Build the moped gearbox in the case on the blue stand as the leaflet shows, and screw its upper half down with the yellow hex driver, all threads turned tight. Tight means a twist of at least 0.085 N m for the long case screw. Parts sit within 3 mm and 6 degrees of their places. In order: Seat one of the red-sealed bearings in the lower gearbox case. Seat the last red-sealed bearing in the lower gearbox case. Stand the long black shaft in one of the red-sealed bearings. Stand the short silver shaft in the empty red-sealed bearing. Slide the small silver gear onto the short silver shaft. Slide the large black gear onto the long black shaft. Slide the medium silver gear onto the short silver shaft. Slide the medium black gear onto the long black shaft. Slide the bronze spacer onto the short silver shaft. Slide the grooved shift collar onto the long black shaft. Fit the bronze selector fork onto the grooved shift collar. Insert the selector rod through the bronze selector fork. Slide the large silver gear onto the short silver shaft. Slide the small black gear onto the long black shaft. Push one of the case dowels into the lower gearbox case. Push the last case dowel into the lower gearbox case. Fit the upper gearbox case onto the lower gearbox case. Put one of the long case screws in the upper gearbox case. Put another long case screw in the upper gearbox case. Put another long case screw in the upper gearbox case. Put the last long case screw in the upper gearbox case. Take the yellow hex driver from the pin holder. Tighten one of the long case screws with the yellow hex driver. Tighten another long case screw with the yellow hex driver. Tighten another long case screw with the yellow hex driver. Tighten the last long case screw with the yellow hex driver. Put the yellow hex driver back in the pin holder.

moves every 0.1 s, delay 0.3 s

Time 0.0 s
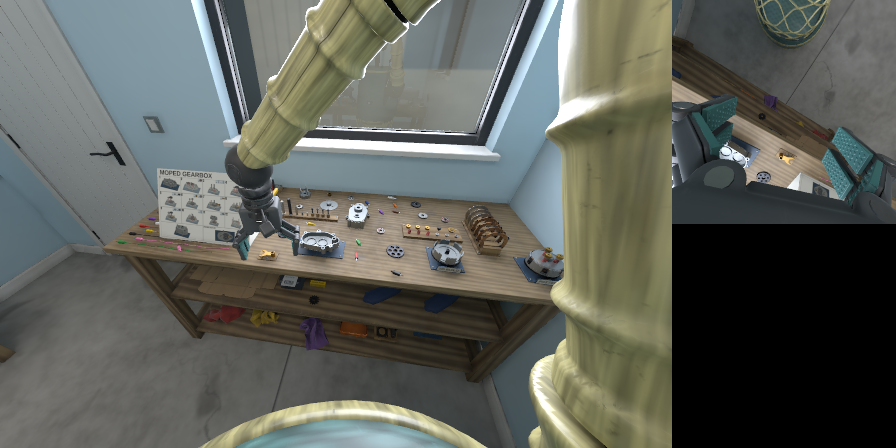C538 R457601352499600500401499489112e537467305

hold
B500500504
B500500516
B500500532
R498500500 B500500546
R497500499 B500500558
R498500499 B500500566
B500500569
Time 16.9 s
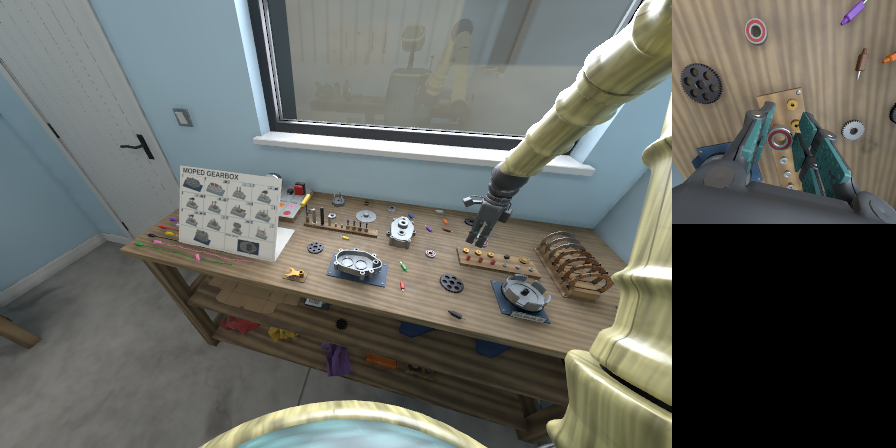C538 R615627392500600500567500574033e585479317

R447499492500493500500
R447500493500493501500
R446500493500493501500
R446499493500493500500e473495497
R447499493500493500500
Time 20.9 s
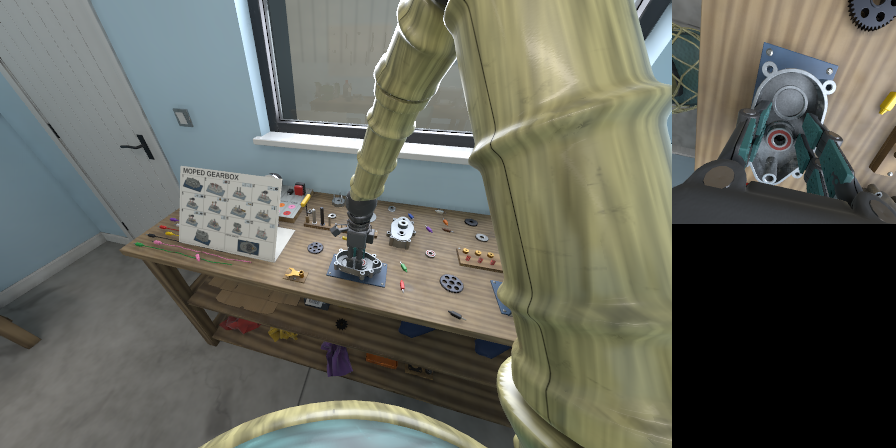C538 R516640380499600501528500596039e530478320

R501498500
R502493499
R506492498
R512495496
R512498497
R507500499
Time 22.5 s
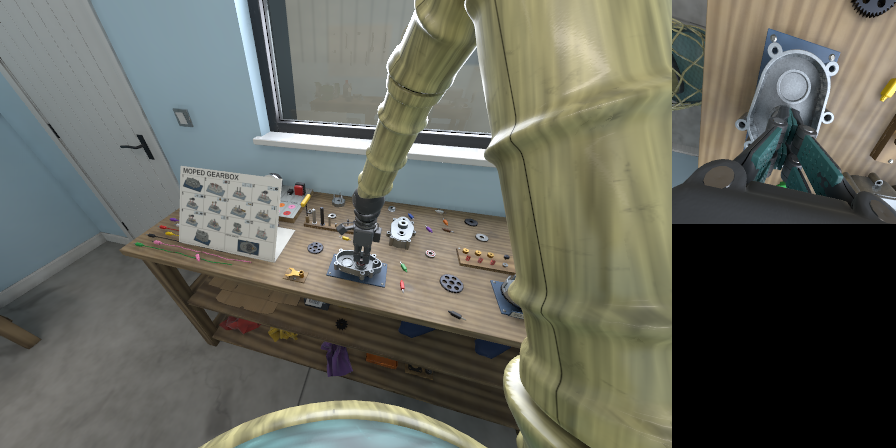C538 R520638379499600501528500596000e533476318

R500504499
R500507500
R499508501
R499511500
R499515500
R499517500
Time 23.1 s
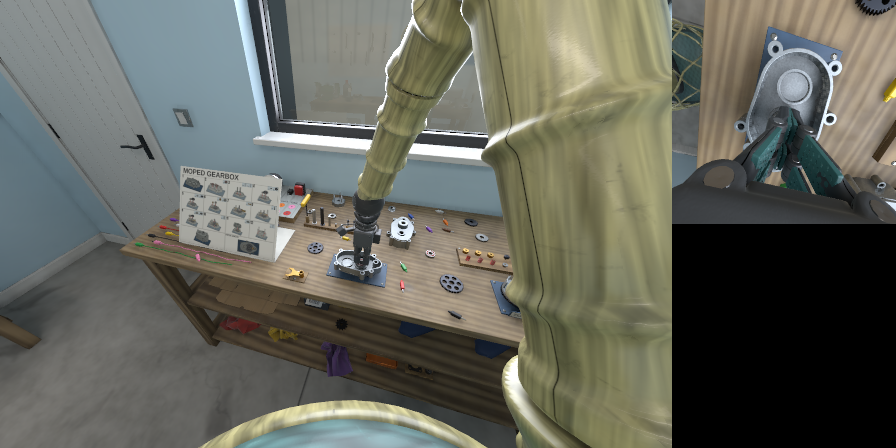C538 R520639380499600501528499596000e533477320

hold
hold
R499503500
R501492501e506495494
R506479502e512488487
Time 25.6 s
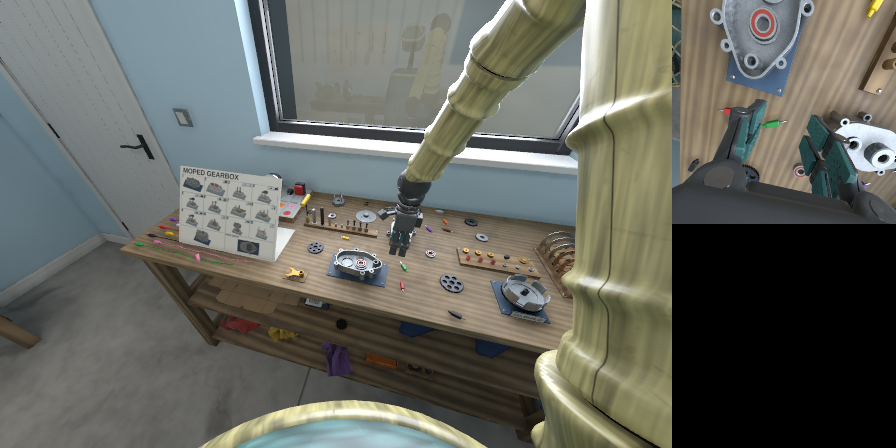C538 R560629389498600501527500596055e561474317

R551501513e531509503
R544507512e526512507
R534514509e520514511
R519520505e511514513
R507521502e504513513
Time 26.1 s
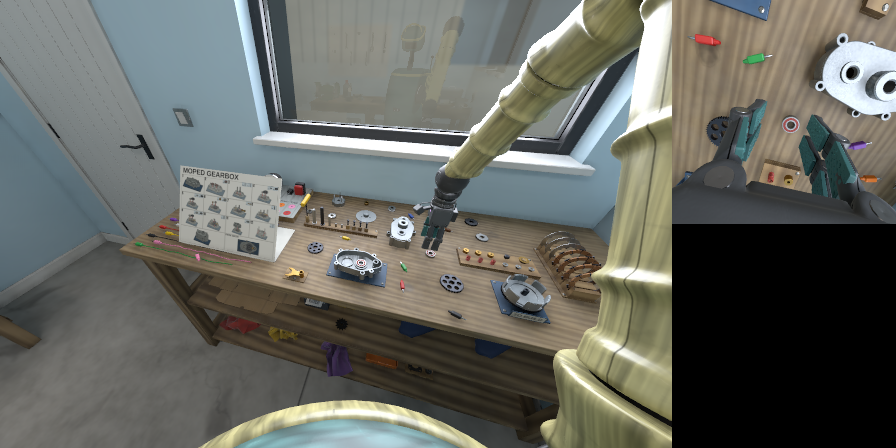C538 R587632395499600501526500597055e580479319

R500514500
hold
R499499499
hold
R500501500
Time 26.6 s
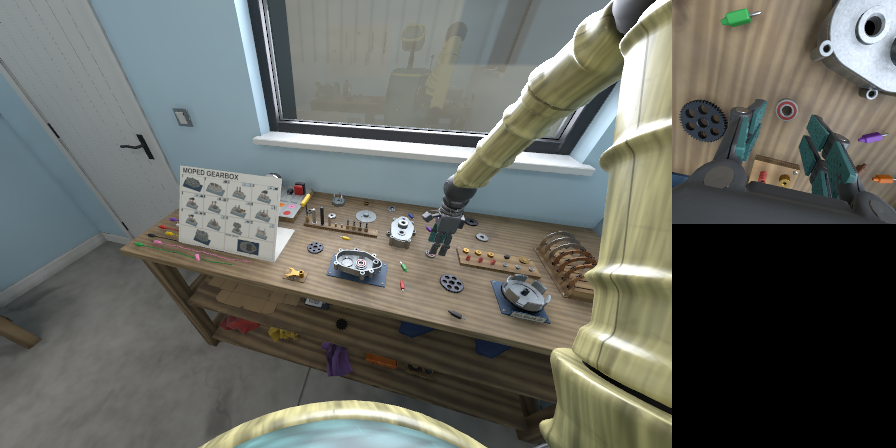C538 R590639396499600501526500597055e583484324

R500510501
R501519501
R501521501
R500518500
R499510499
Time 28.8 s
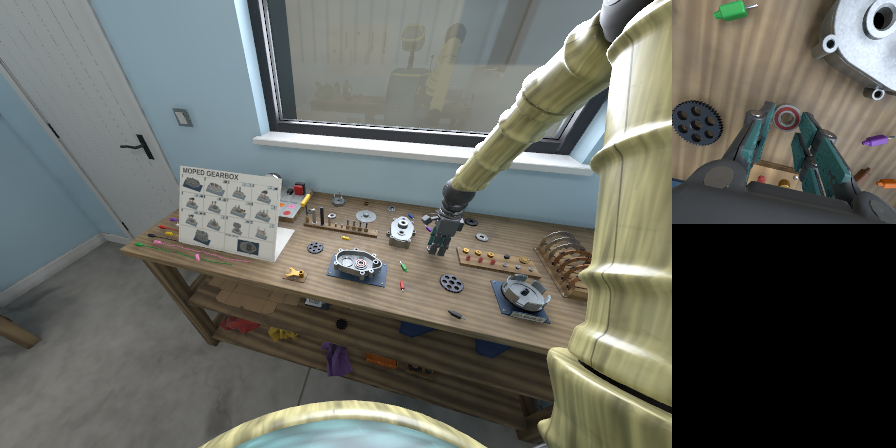C538 R591637396499600501526499597033e583481321

R448496491e466491497
R446499490e465493498
R445500489e466494498
R445500489e466494497
R446500489e467496497
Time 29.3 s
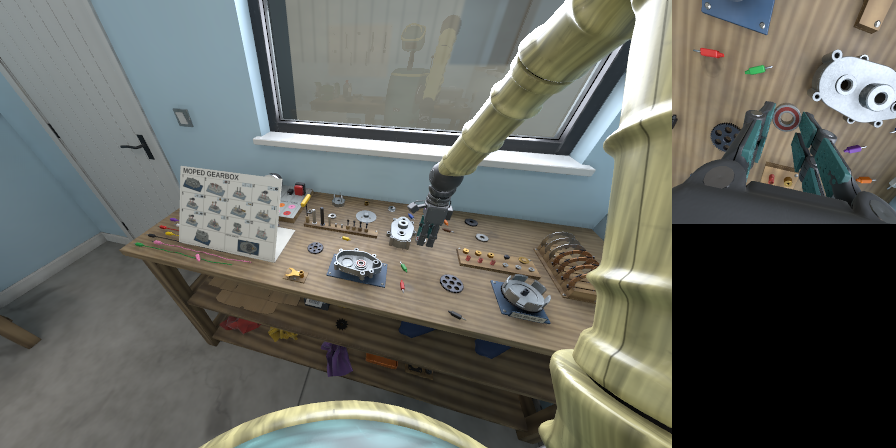C538 R567627392500600501526499597033e566474317

R446499489e467496496
R445499489e466497495
R445500489e465499494
R447500490e466500494
R449501490e468501495
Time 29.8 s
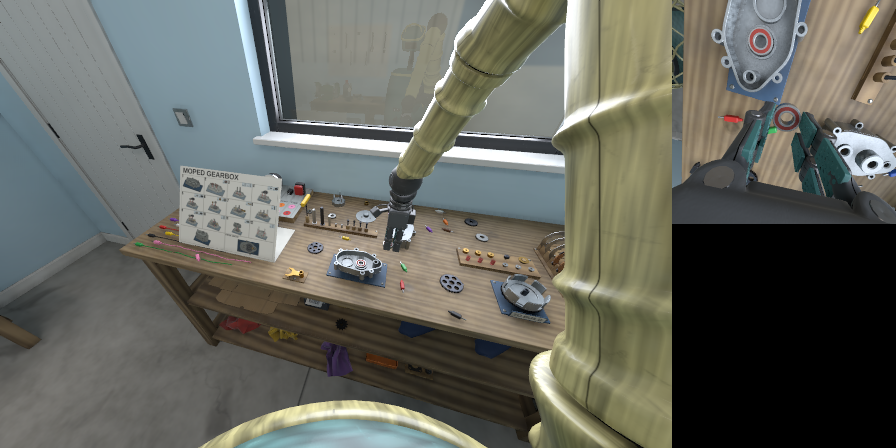C538 R540628387500600501526499597033e546472315

R454504491e472502497
R471511494e482506504
R487515498e492509509
R497511500e499506508
Re501502503
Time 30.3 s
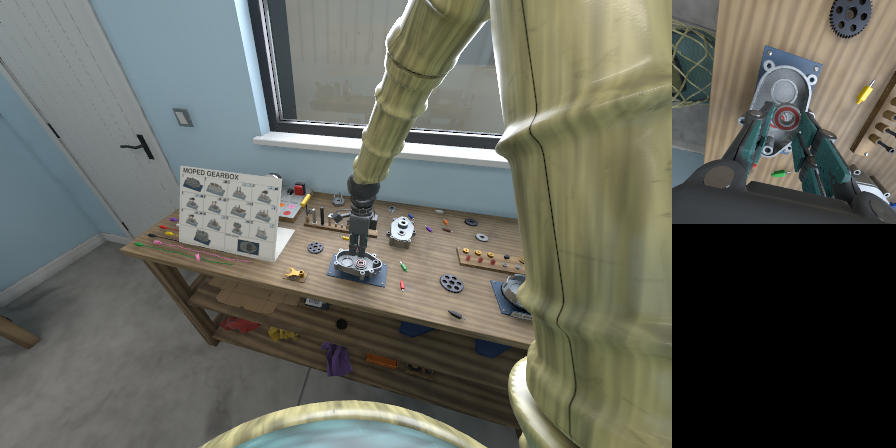C538 R513629382500600501526499597033e529474314

hold
hold
R500506500
R500512500
R500514500
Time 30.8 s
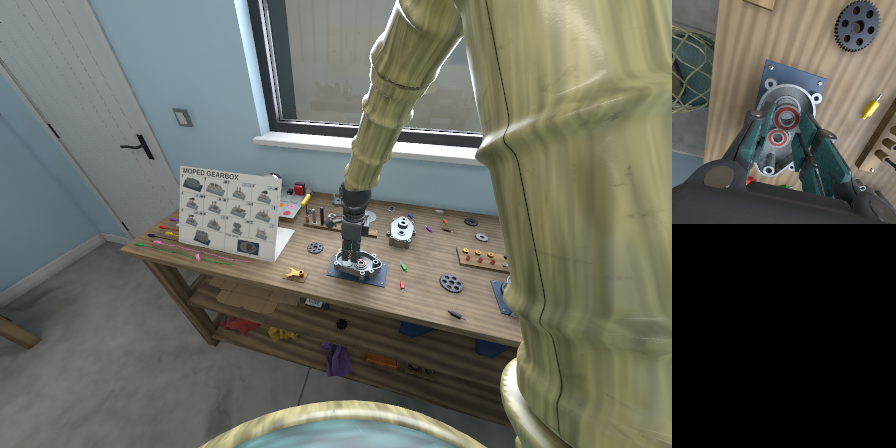C538 R511633381499600501526500597033e528475316

R500512500
R500509499
R500506499
R500505500
R500504500
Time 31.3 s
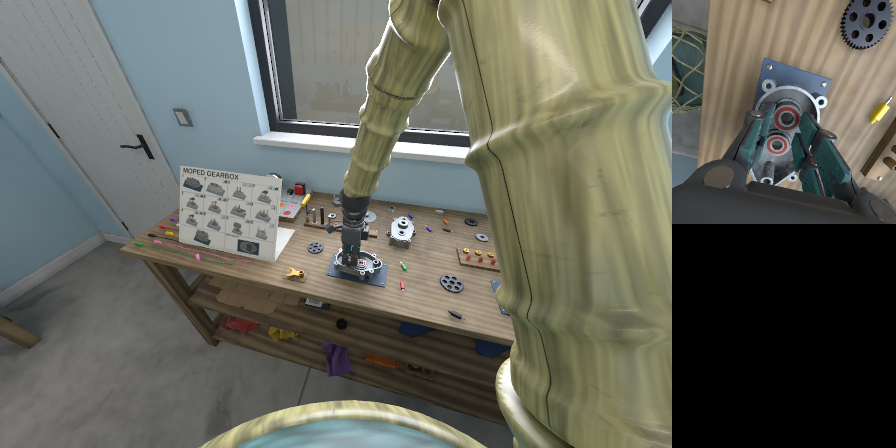C538 R511639381499600501526500597033e527479320

R500503500
R500501500
hold
hold
hold
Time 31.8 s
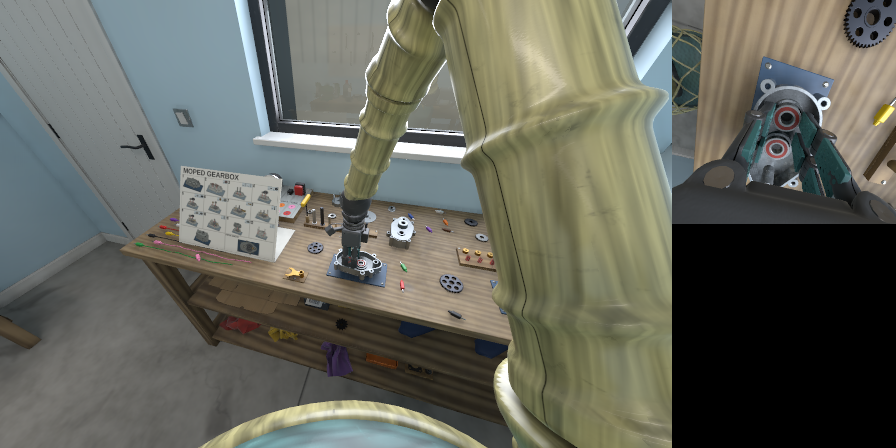C538 R511640381499600501526500597033e527479320

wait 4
R500500500
hold
hold
hold
R500500500500500500510
R500500500500500500505
hold
hold
hold
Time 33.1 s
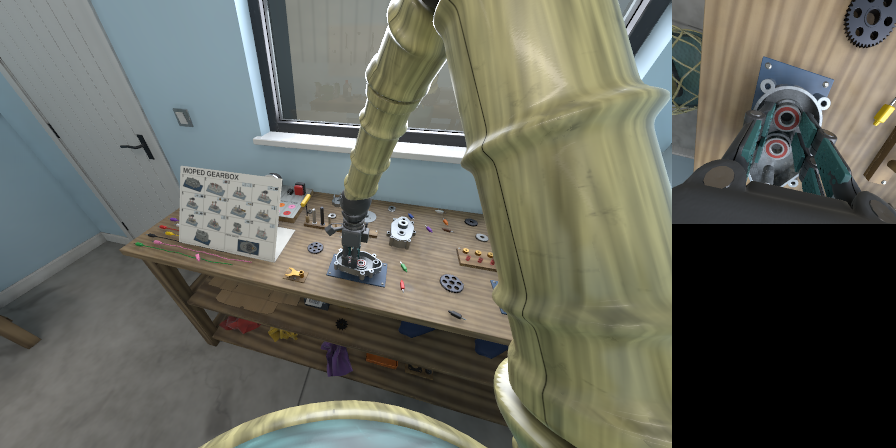C538 R511640381499600501526500597043e527479320

hold
R500498500
R500493500
R499491500
hold
R500499500
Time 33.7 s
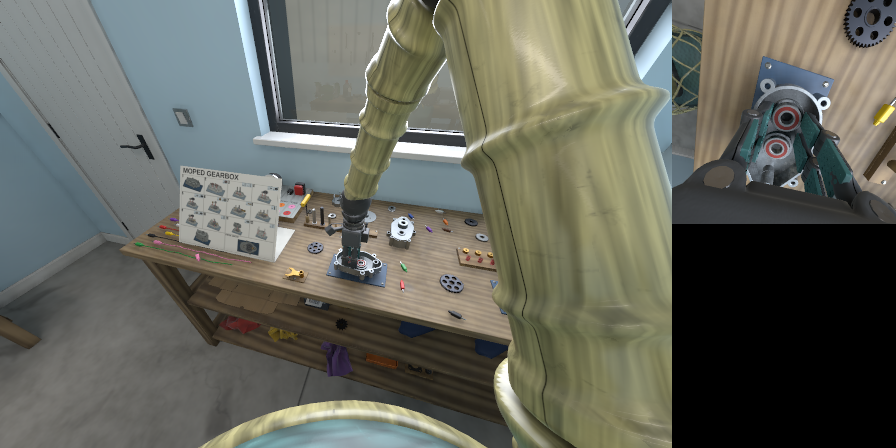C538 R511639381499600501526500597039e527478319

hold
hold
R500500500500500499461
hold
R499500500500500500500
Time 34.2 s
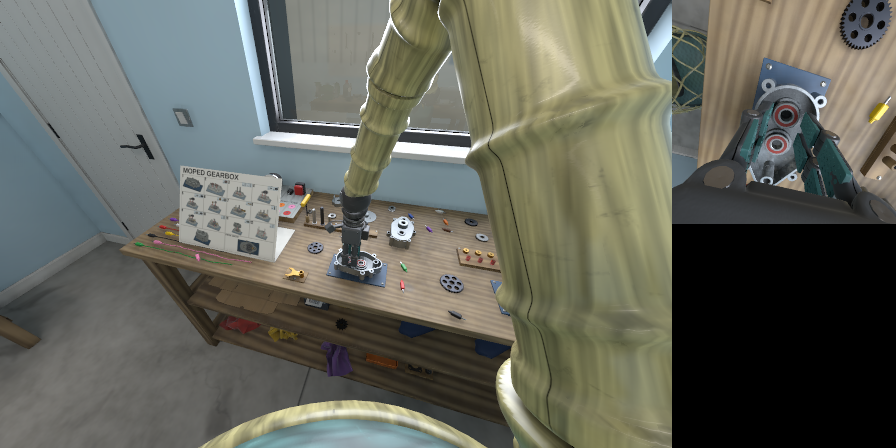C538 R511637381499600501526500597039e527478318

hold
hold
hold
R500501500
R500503500
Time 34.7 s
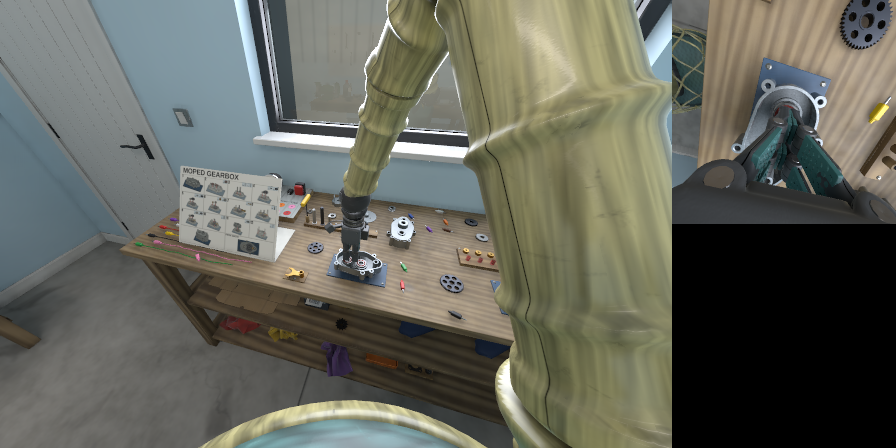C538 R511637382499600501526500597000e526478319

R500506500
R500508500
R500510499
R500513499
R500513499
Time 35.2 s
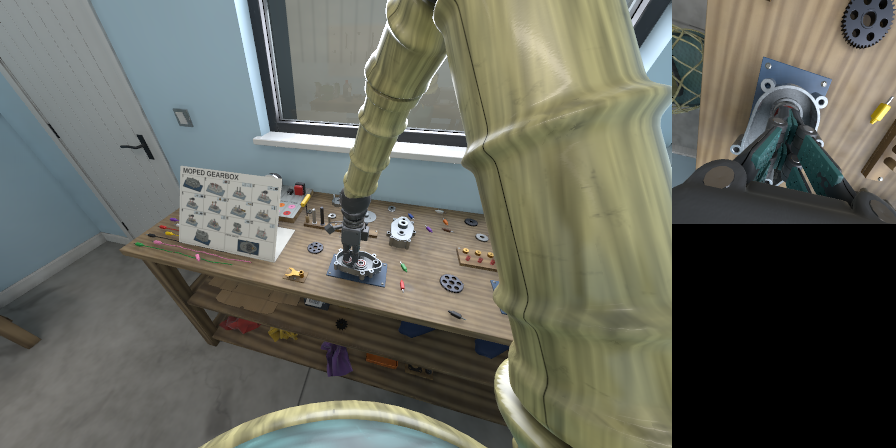C538 R511639382499600501526499597000e526479320

hold
R500513499
hold
hold
R500504499
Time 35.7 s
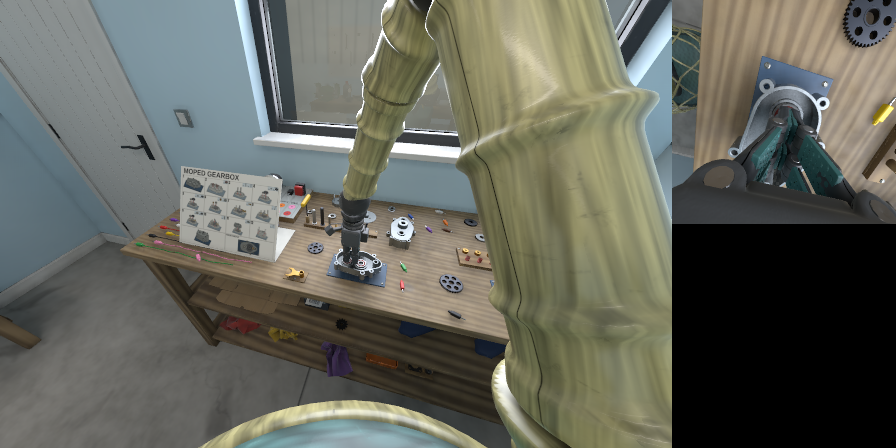C538 R511640382500600501526499597000e525479321

R499493500
R498478504
R497467507e506485484
R497476506e505490489
hold
hold
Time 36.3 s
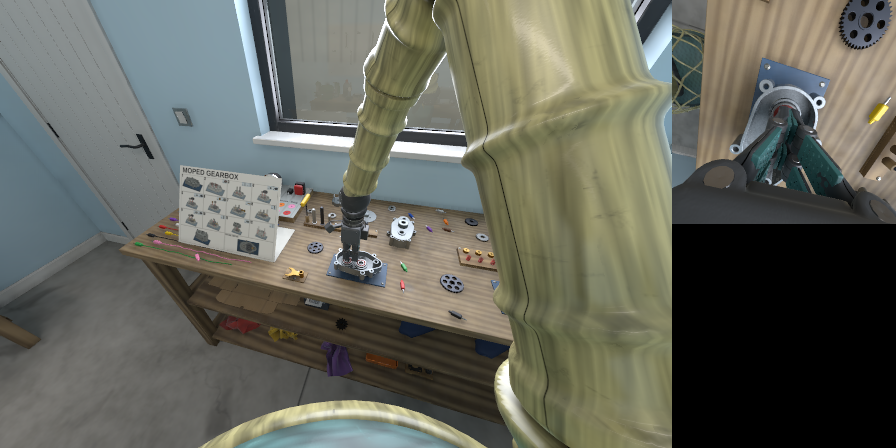C538 R511632383499600501526499597000e527475316

hold
R492491518501500500531
R484483537
R480483547500501500500
R480487548e494515518
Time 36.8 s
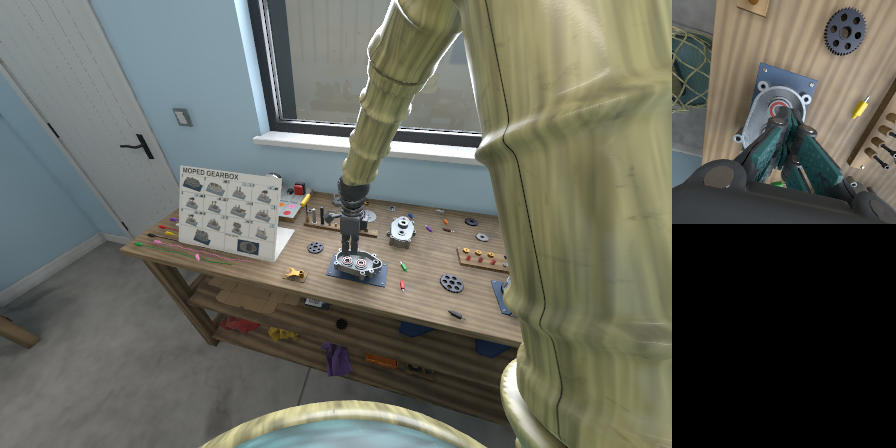C538 R509628387499600501526499597004e526475315

R481487547
R481488547
R480488548
R480488548
R481488545500501501500
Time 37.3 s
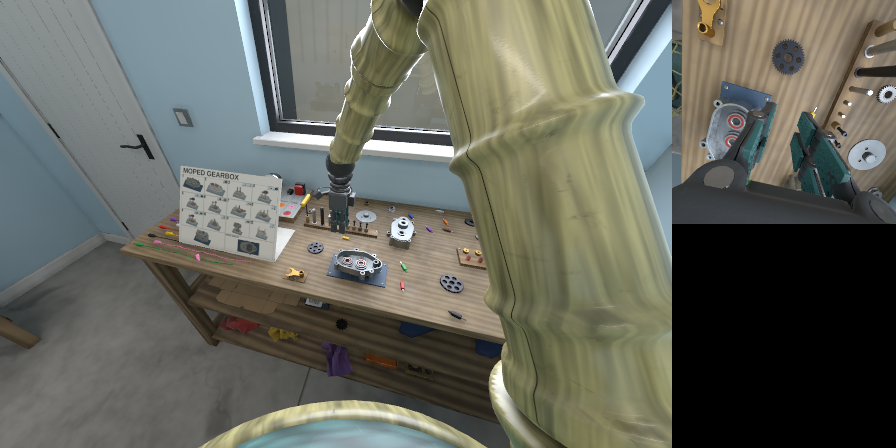C538 R499620413499600501527500596031e522484324

R483488542e496524521
R486491534e498520517
R490494525
R495496512
R498498504
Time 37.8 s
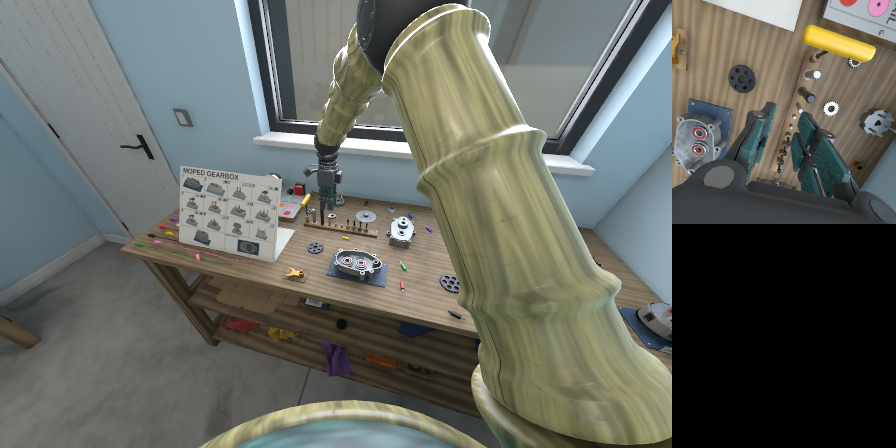C538 R490614435498600500528500596031e518496335

hold
hold
hold
hold
R501507499
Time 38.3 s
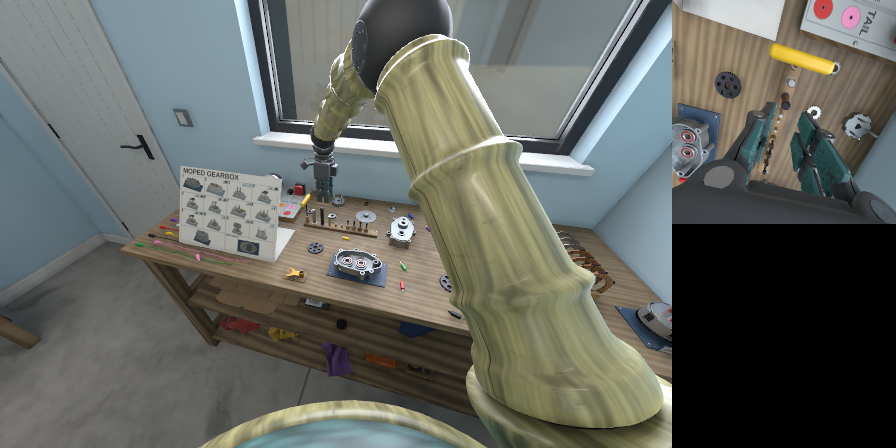C538 R488613440498600501528500596031e518499337

R501516499
R501525499
R500528500
R500524499
R500517500
R500508500
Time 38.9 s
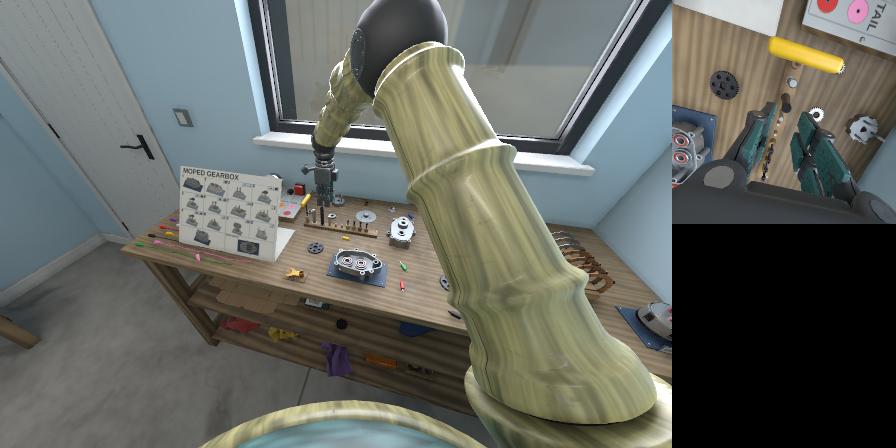C538 R489623439498600500528500596031e517503340

R500502500
hold
hold
R500499500500500500469
hold
hold
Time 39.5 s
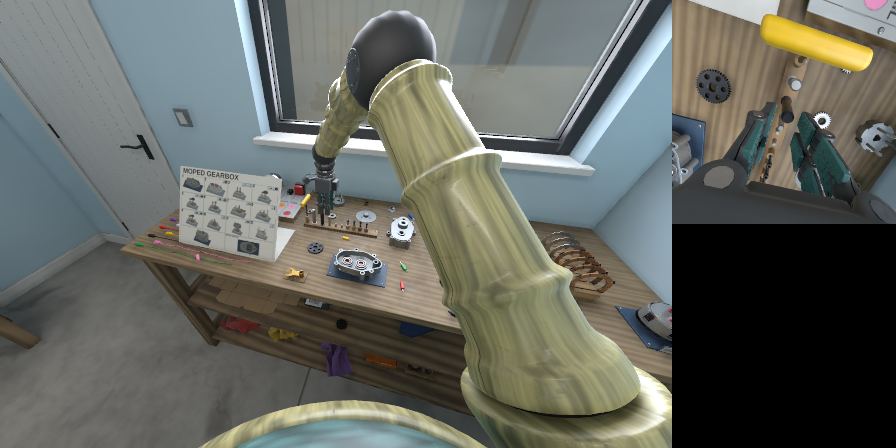C538 R489628439498600501528500596031e516505341

hold
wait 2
R500498500
R500489499
R500477499
R500464498e505483488
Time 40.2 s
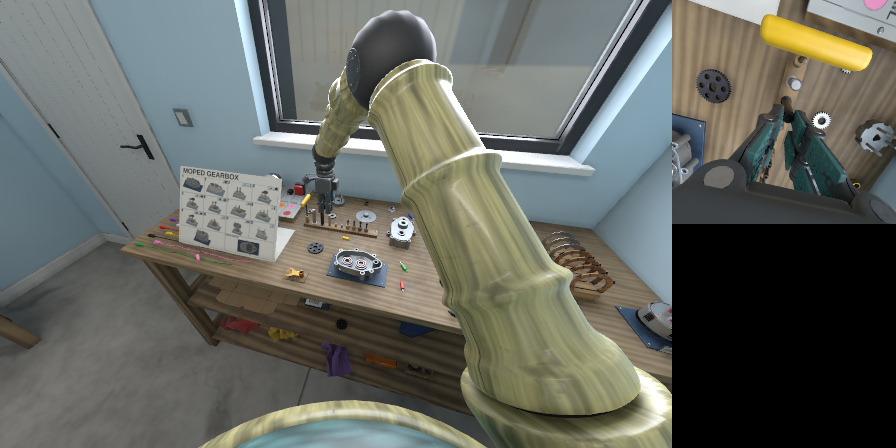C538 R489627439498600501528500596014e517505341

R502458495e507479485
R509466484e509473480
R517479470500500500500e511468475
R523490459e513467473
R526496453e514467471
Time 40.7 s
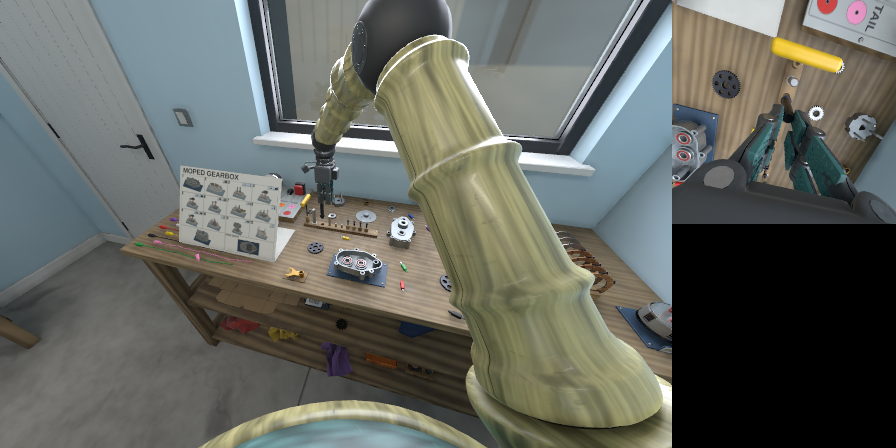C538 R490612438498600501528500596014e519494333

R527500451e515469471
R527500452499499499500e515473472
R527500451e516474472
R527500451
R527500451
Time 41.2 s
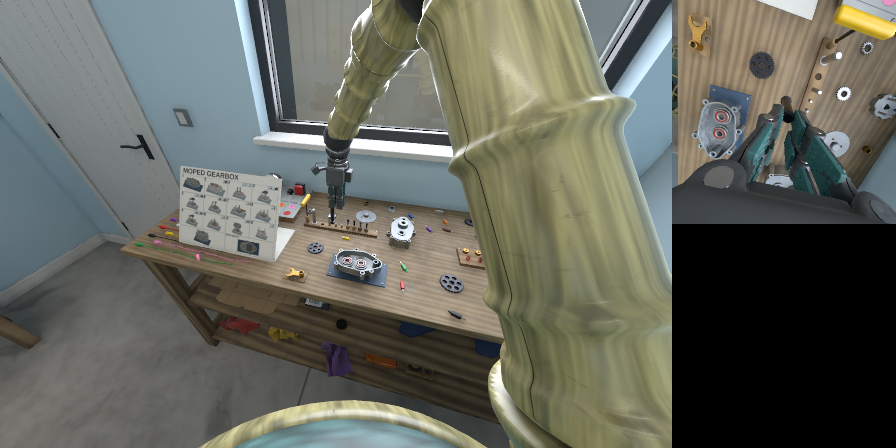C538 R504608411499600502527499596014e527477318

R527500452
R525502455
R522506461e516487481
R515513475500499500500e511496494
R507517489e503503505
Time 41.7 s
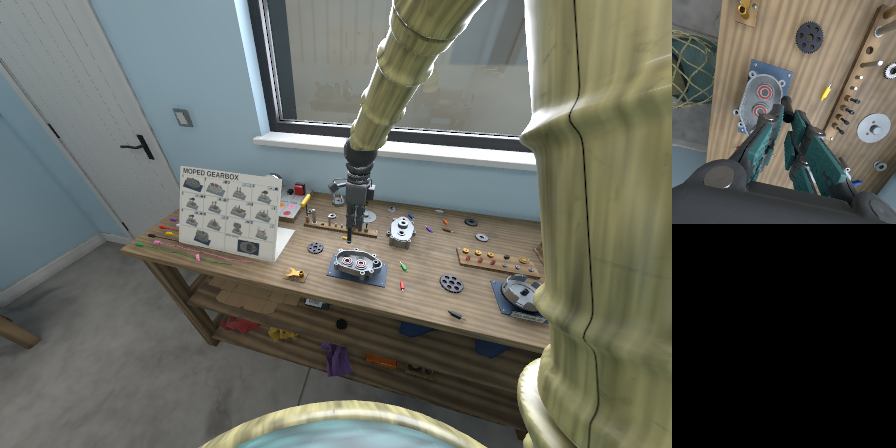C538 R517609388499600502527499596014e535465302

R501512497e499504507
Re499502503
hold
hold
R500500501
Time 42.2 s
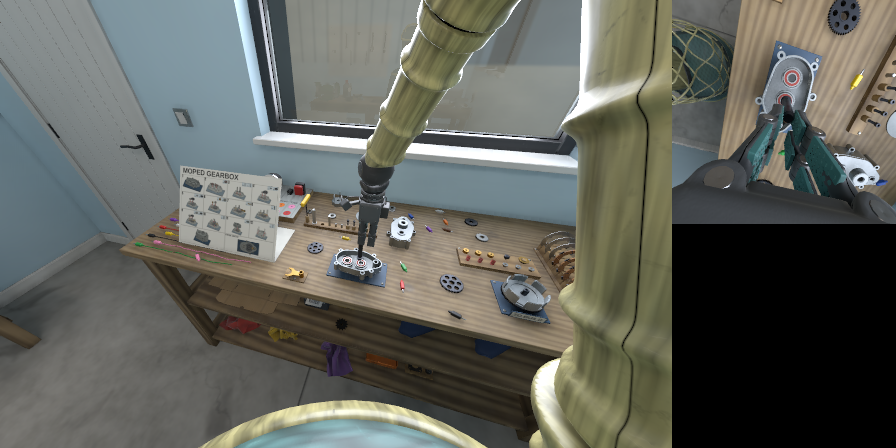C538 R522615378499600501526499597014e537464301

R501502500
R503503499
R503503499
R503504499
R503504499500499499500
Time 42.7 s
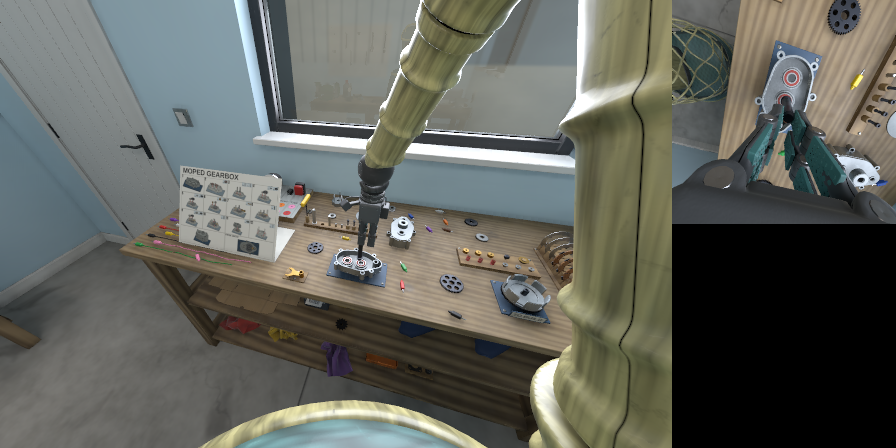C538 R523615378499600501526499597014e538465302

R503504499
R502504500
R501505500
R500505500
R499505500
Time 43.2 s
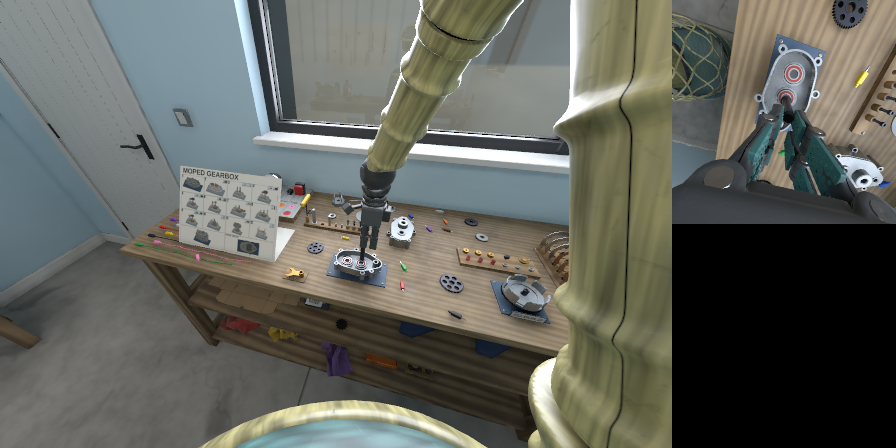C538 R525618378500600501525499597014e538465304

R500499500
R500499500
hold
hold
hold
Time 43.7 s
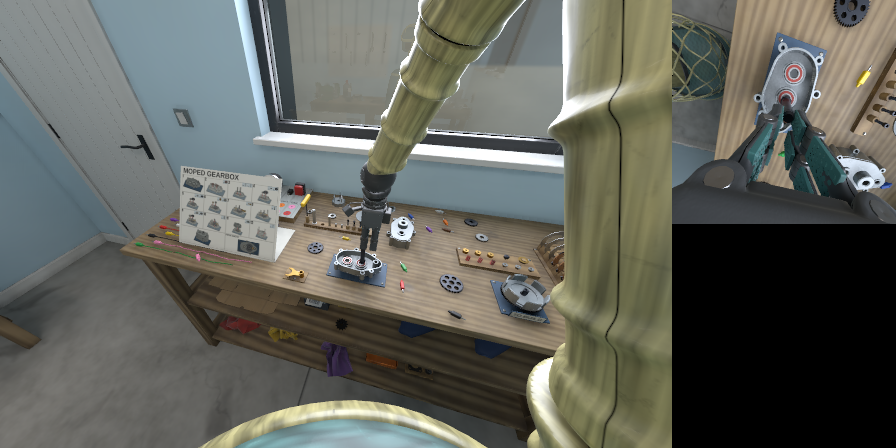C538 R525619378500600501525499597014e537466304

hold
R499496500
R498492500499500501500
R496490500
R495491500
R496494500
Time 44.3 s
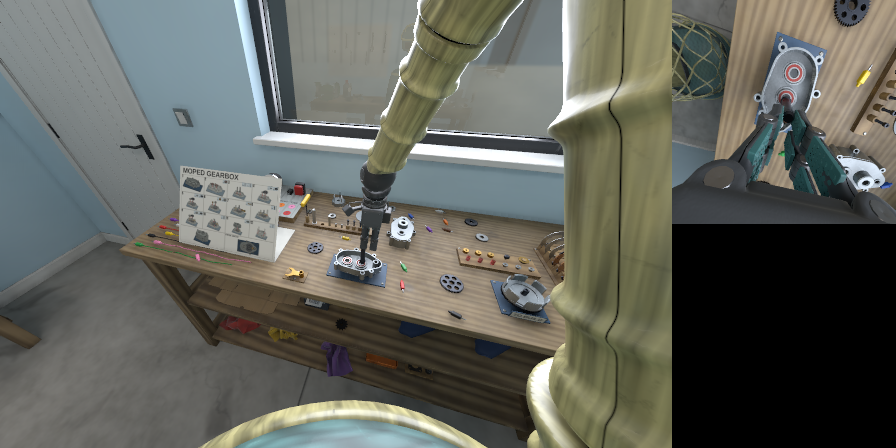C538 R524617378499600501525499597014e538465303

hold
hold
hold
R500500500
hold
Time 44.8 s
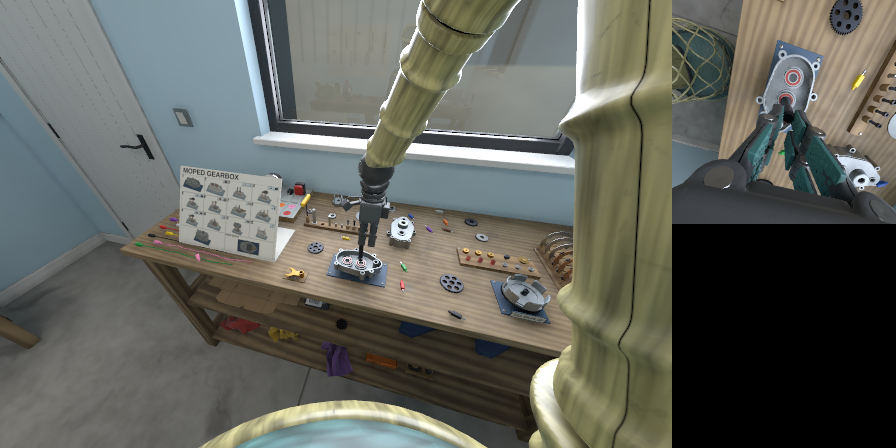C538 R523615378499600501525500597014e537464302

R501502500
R502504500
R502505500501501499500
R502505499
R501504499
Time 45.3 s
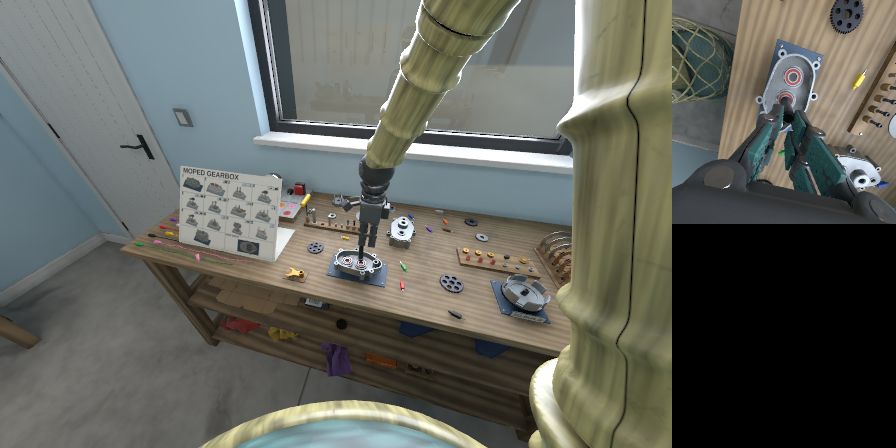C538 R523616378499600501525500597014e537465303

R501504500
R500505500
R500506500
R499505500
R500499500
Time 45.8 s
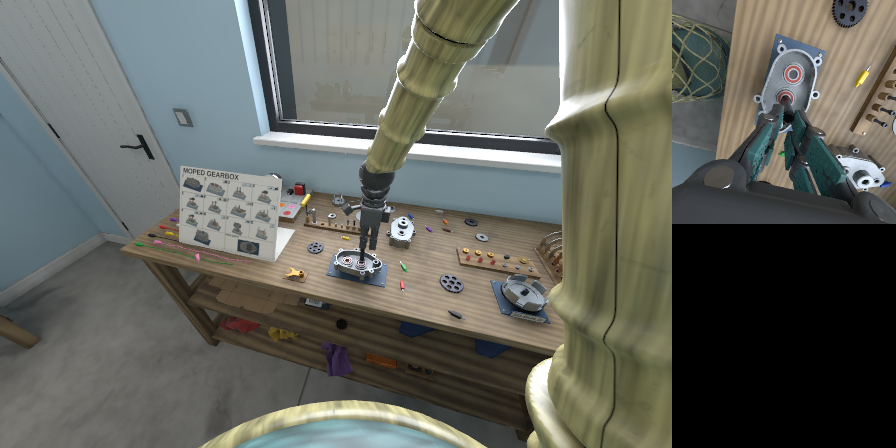C538 R524619378500600501526499597014e536466304

hold
hold
hold
hold
hold
